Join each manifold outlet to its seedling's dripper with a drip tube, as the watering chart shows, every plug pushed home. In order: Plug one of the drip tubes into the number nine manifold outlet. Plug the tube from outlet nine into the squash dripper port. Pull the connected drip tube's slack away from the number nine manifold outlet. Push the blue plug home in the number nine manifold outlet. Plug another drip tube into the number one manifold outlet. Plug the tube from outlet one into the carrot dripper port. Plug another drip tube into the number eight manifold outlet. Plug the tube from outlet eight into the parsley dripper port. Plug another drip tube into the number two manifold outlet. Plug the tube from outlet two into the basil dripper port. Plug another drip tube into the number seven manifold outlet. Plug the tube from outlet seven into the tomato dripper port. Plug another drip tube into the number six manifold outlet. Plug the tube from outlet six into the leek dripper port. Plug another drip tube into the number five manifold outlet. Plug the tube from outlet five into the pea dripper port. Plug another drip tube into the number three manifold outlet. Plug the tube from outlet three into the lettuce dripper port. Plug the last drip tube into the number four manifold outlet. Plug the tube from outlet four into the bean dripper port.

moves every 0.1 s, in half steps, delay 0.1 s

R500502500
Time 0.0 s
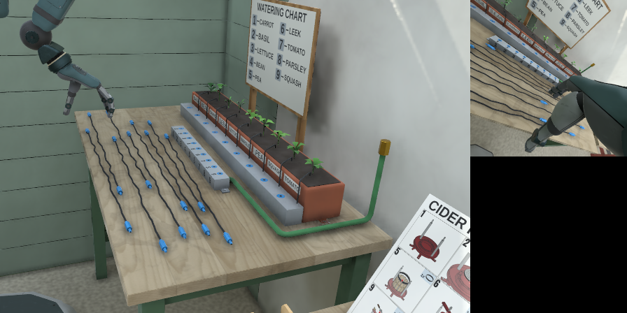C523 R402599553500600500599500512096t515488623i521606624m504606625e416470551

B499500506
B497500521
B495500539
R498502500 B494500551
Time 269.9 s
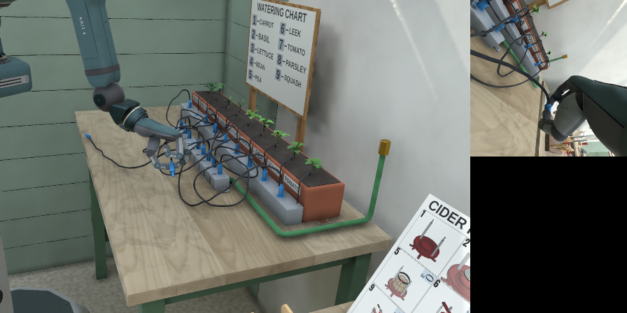C523 R473611501527588461596473505003t517534606i518558608m506545563e399490528

R570436580550518496500i502489493
R557444595548516497500t501512494i502488492
R541456608545514500500
R525466617541512500500
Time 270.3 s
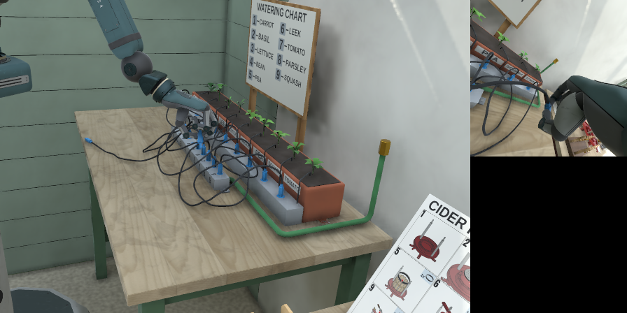C523 R484600518525596487595473486003t518534606i518558608m506545563e396485535

R509476622537508501500
R497486625533504504500
R488496627529502505500
R482500628525500505500
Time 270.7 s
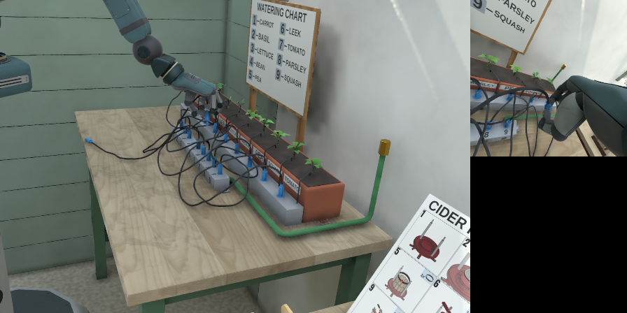C523 R486595545523596512595480475003t518534606i518558608m506545563e394480545

R475504627523496506500
R471510626522496506500
R471516626522496506500
R471522626520494506500
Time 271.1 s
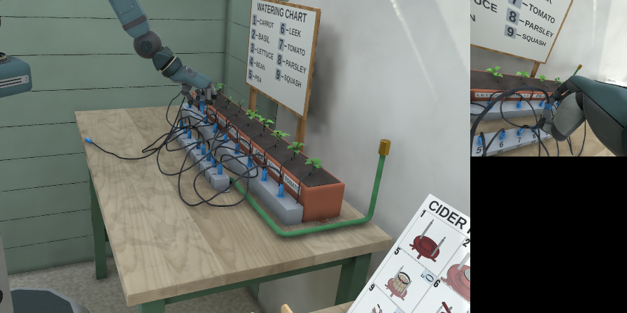C523 R480596572519594529596488474003t518534606i518558608m506545563e392479555

R471530624518494509500
R472540619518496509500
R476558610516496509500
R482576597512496508500
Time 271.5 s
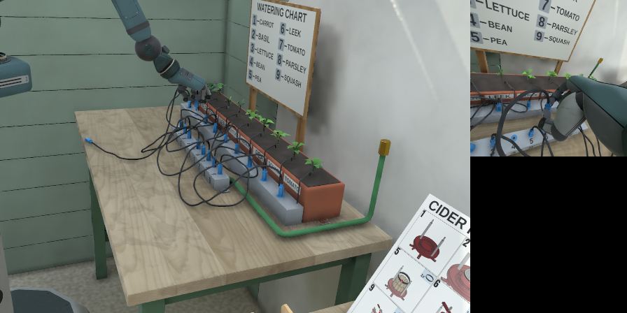C523 R474603598512590542597498476003t518534606i518558608m506545563e394482566

R488594565507496505500
R494604534504498501500
R499594516
R502576508
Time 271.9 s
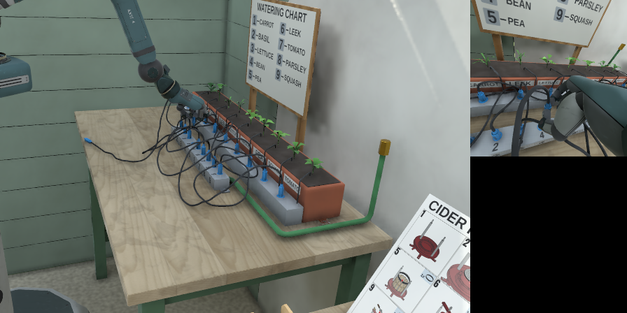C523 R472623610508588546598502478003t518534606i518558608m506545563e403496575

R501556506500498498500t501511495i502489494
R501540504t501507497i501492496
R500522500t501506498i501493497
hold
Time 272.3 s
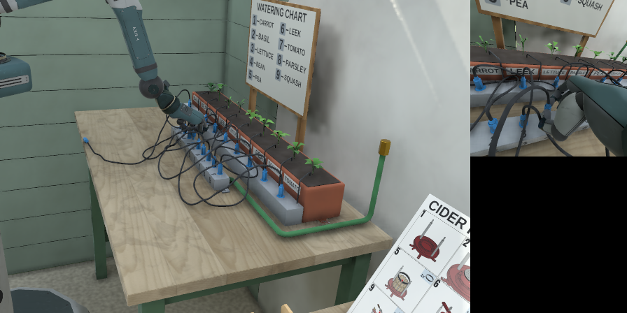C523 R472633611508588546598502479003t517534606i518558608m506545563e408507578

hold
hold
hold
hold
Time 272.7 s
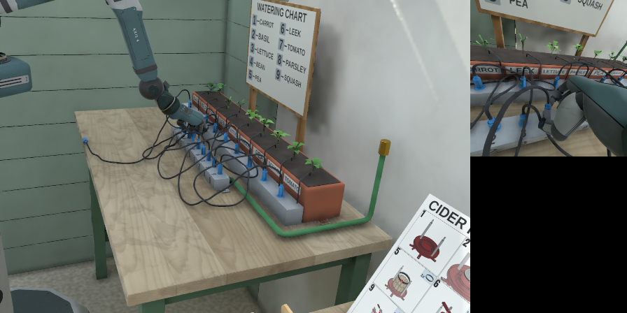C523 R472634611508588546598502479003t517534607i518558609m506545563e408507578

hold
hold
hold
hold
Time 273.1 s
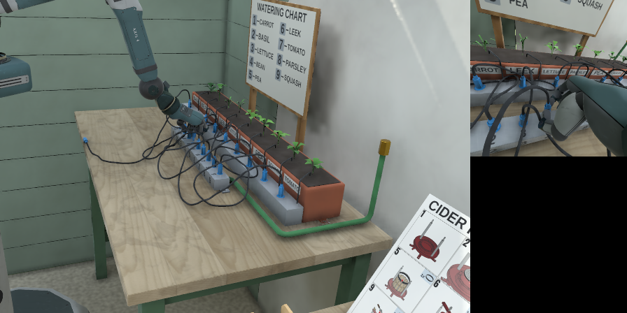C523 R472633611508588546598502479003t517534607i518558609m506545563e408507578

hold
hold
hold
hold
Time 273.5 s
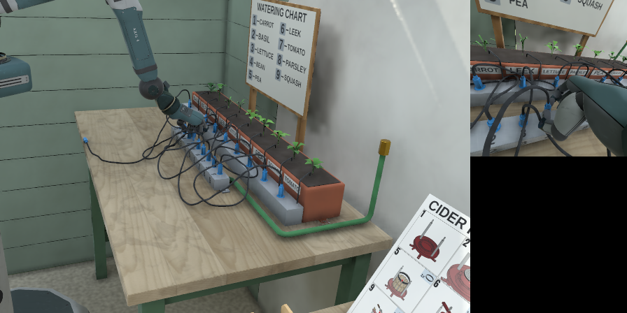C523 R472633611508588546598502479003t517534607i518558609m506545563e408507578

hold
R502508500
R504512497
R504514497
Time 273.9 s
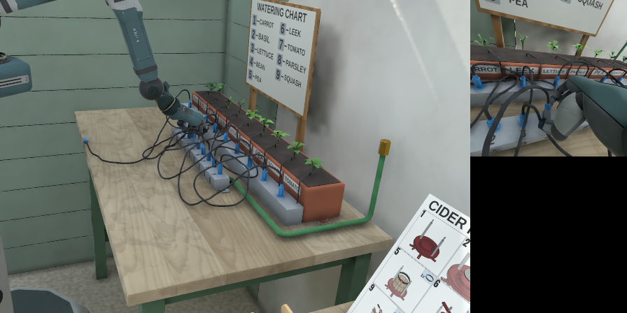C523 R473634611508588546598502479003t518534607i518558609m506545563e408508578

R502514498
R500510498498498498500
R499508496496496499500
R499510494496496499500
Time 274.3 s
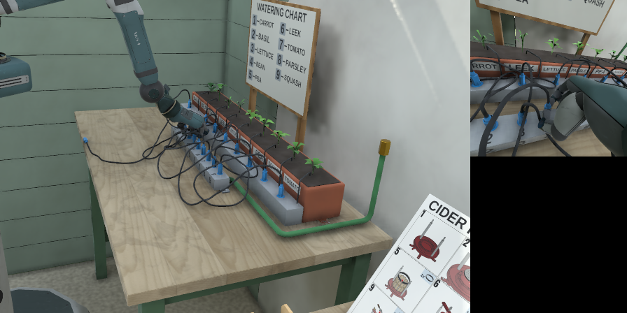C523 R473636611508589545598501480003t518534607i518558609m506545563e409510578

R497510496496496499500t500508496i501492495
Rt500509496i502491495
R500508498t500510495i502490494
Rt500512495i502489494
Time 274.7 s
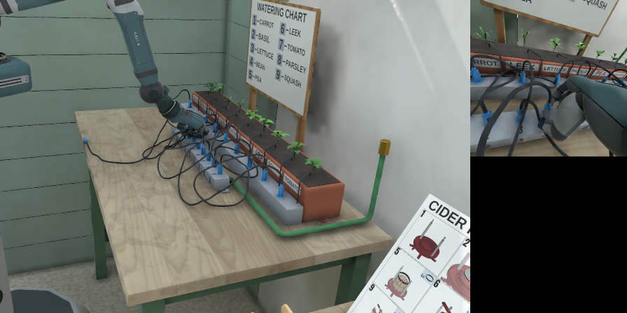C523 R473637610508590543598499482003t518534606i518558608m506545563e409510578

Rt501513494i503488493
hold
Rt501516491i502485490
R500504500503500495500t502522487i497482487
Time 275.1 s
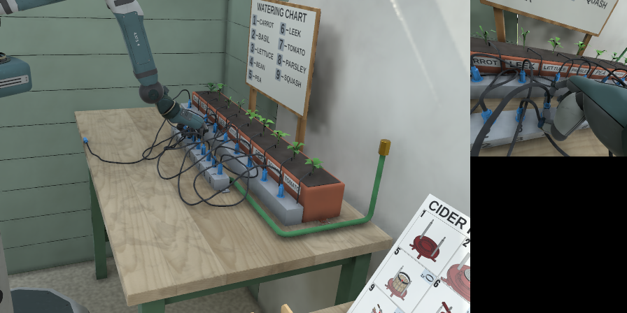C523 R472637610508590543598500482001t518534606i527556608m506545563e409510578

R500504500505502493500t503522487
R498512498i502479484
R496520499t503523485i504478484
R496524499
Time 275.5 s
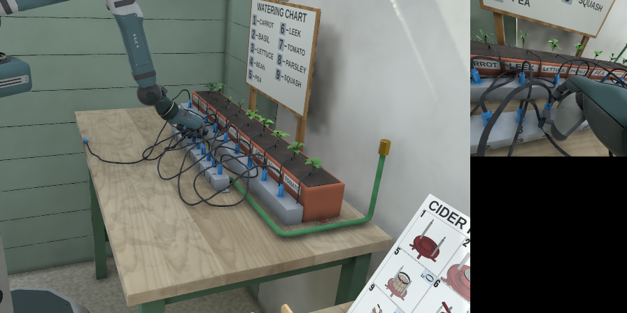C523 R472637610511589545598497481002t518534607i519558609m506545563e409511578

R494526501
R492530502
R492532502
hold
